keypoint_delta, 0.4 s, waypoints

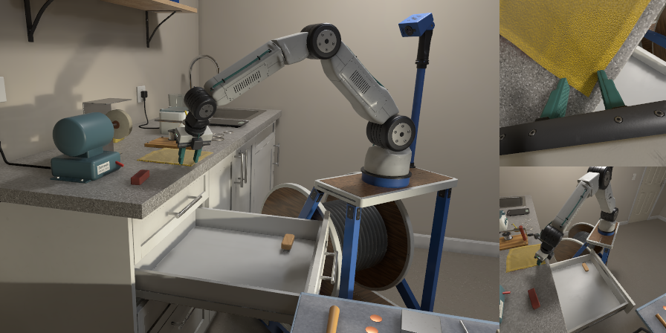R -198 342 1370, -23 88 41, 87 0 49, 43. Camera 657, 1 26 97, 100 -2 0

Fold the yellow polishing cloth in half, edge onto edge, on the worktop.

R499503499501499504501498504
